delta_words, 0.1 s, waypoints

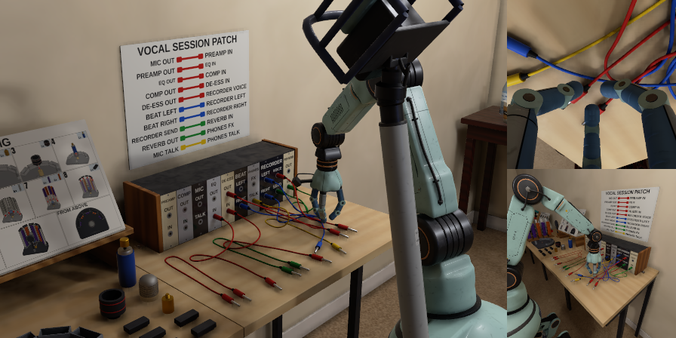R 210 727 1629, 1 100 0, 33 0 94, 23, tips 0 -19 146, 17 10 146, -16 10 146. Base. Camera 782, 0 33 94, 100 0 0

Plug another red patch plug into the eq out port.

R right 7 down 16 near 4 cw 11 open 1t500500500i500499500m500500500 B500500500
